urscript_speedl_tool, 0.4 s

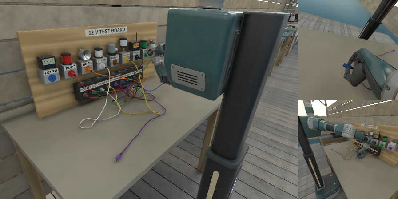R 145 472 1142, 26 96 11, 40 0 -92, 1, tips 18 35 106, 19 56 108, 7 45 62, -10 44 55, -23 43 51. Base. Camera 557, 2 46 89, 100 -5 0

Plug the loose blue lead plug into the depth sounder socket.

speedl(in_tool([0.001, -0.001, 0.001, 0.00, 0.00, 0.00]), a=5)
rq_move(255)
set_thumb([0.000, 0.000, 0.000])
set_index([0.000, 0.000, 0.000])
set_middle([0.000, 0.000, 0.000])
set_ring([0.000, 0.000, 0.000])
set_little([0.000, 0.000, 0.000])
set_base([-0.003, 0.080, -0.005])
